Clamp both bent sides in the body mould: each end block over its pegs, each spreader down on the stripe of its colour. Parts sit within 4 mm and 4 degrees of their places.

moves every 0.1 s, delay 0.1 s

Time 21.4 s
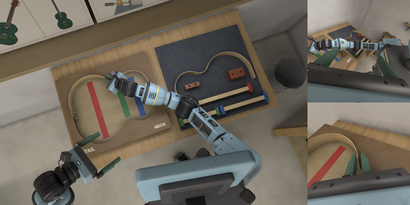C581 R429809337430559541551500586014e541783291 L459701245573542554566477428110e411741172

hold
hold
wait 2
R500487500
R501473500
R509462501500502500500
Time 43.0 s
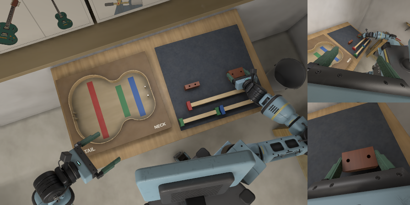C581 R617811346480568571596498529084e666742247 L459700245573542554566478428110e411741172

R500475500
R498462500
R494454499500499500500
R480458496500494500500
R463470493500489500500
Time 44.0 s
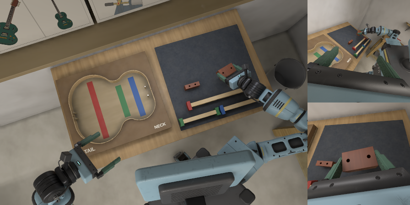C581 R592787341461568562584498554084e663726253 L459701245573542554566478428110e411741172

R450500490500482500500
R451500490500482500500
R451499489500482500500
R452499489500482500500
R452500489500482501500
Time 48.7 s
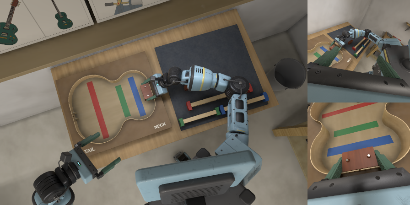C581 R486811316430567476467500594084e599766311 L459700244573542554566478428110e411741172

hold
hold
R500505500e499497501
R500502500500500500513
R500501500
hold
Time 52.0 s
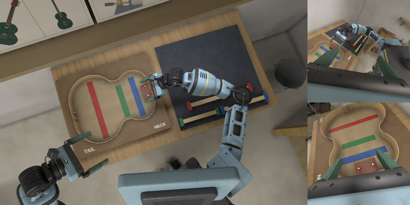C581 R484790312428567484478500597097e597757297 L449700244579542545558478421110e393741177

B508536471
B508537470
B509538470
B509538470
B509537470
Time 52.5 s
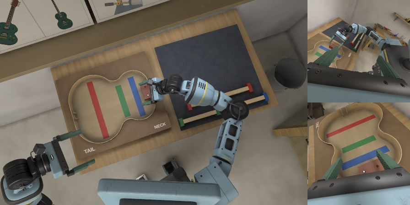C581 R481790309426567492489500599097e591757280 L439700245583542536548478415110e376741185

B508535471
B508534473
B507532474
B507530476
B506527478
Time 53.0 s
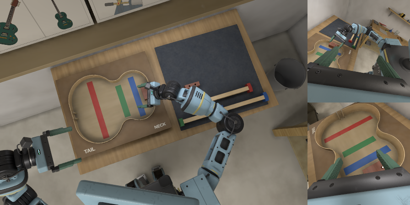C581 R478790306426567500499500600097e584757266 L429700247587542527539478411110e360741194

B505524481
B504521483
B504517486
B503513489
B502509493
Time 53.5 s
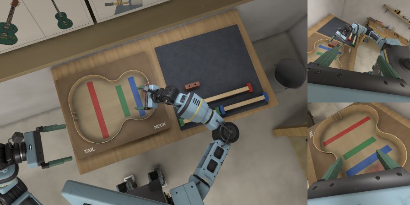C581 R475790304426567505507500600097e579757256 L422700248588542521532478408110e350741201

B501506496
hold
hold
hold
hold
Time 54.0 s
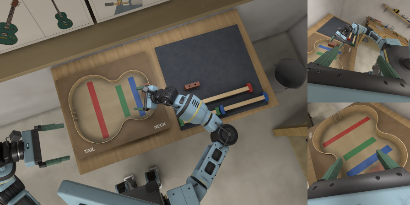C581 R475790303426567506508500600097e578757254 L421700249589542520531478408110e348741202

hold
hold
R510500502500501500509
R522500505500503500500
R533500507500509501500
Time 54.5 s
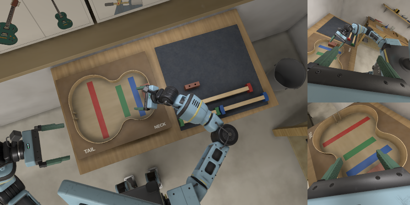C581 R476790304426567507508500600101e579757254 L421701249589542520531478408110e348741202

R538499508500514502500
R539499510501516502500
R537500510501517502500
R535500509500518502500
R535499509500518501500
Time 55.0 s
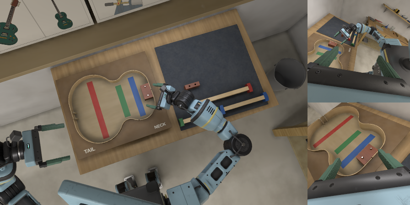C581 R496790309428565526533499594106e592753242 L421700249589542520531478408110e348741202

R536499509501518501500
R537500510501518502500
R537500509501517502500
R537500509501517501500
R537500509501517501500
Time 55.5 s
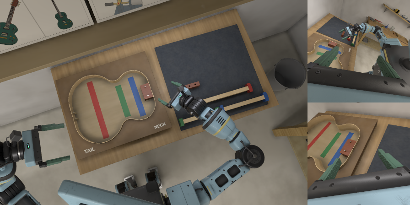C581 R516790314439562549563500578106e602748230 L421700249589542520531478408110e348741202

R537500509501518501500
R538500508501518501500
R538500508501518501500
R538501509502518501500
R537504508501517501500
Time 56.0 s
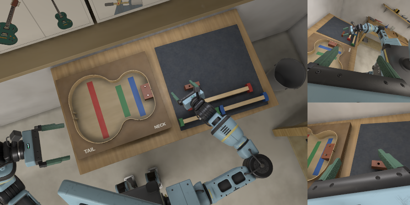C581 R537790319458560568585499553106e606742221 L421700249589542520531478408110e348741202

R536509507501516500500
R533515507501513500500
R520518505501508500500
R506517502
R500510500500501500500
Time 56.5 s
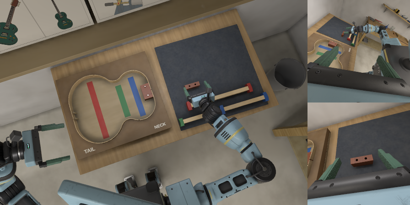C581 R554796323477558578596499529106e608741218 L421700249589542520531478408110e348741202

hold
hold
R499505503
R498510507
R497517509
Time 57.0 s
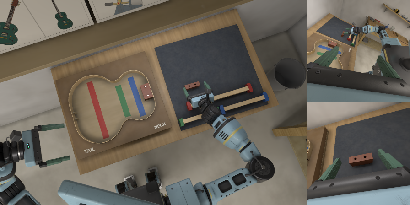C581 R554799323478558578596498528106e607742219 L421700249589542520531478408110e348741202

R497521509
R498521506
R500518502500500500489
R500513500
R500508500
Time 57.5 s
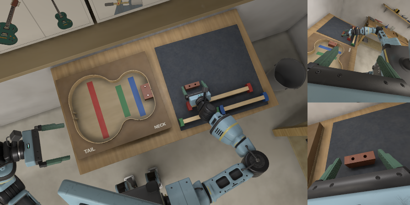C581 R553809327478558578596499528097e605747224 L421700249589542520531478408110e348741202

hold
R500501500
R500500500500500500460
R500500500500500500460
R500500500500500500460
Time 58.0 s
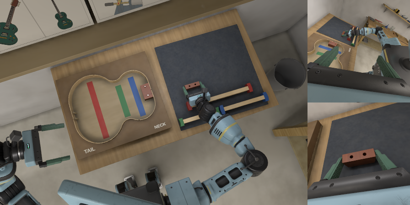C581 R553811326478558578596499528084e605748225 L421700249589542520531478408110e348741202

R500500500500500500490
R500500500500500500490
R500500500500500500490
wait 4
R500487500
R499473500
R497459499
R492452498500499500500
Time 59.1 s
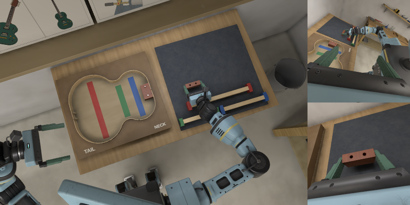C581 R553804326478558578596499528083e605746223 L421700249589542520531478408110e348741202

R475459494500494500500
R457473490500489500500
R447486488500486500500
R444495487500484500500
R443499487500484501500e489509520
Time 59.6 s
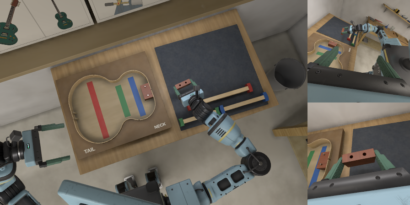C581 R533788322465559573590499544083e605744224 L421701249589542520531477408110e348741202

R443500487500484501500e487508522
R443499487501483500500e484510524
R443501486500483500500e482512525
R444500486500484500500e480511526
R444500486500484500500
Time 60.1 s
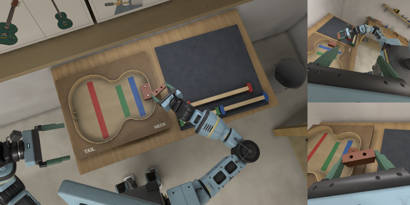C581 R502788314444558558571499570083e597750236 L421701249589542520531478408110e348741202

R444500485500484500500
R444499485500484501500
R444500485500483501500
R445500486500483500500e466505526
R445500485500484500500e463502526
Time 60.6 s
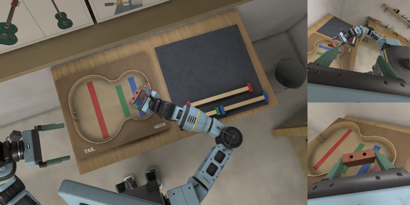C581 R471788306428558538546499589083e582756251 L421700249589542520531478408110e348741202

R445499485500484500500
R445501485500484500500
R445499486500484500500
R446500485500484500500
R446499485500484500500
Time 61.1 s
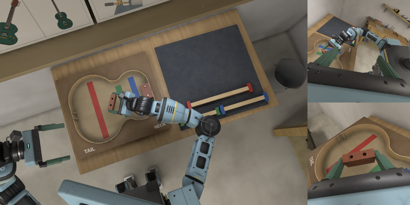C581 R440788298420558514517500599083e560759264 L421700249589542520531478408110e348741202

R446499485500484500500
R446500485500484500500
R447500486501484500500
R447500486501484500500
R449501486500485500500
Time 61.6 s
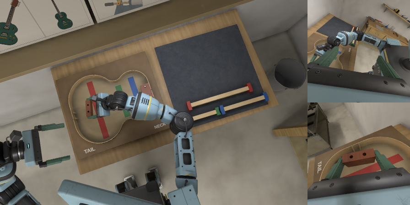C581 R411788289420558488485500599083e530762269 L421700249589542520531478408110e348741202

R452503487500487500500
R461509490501491501500
R472514493501495501500
R485517497500498500500
R495515500
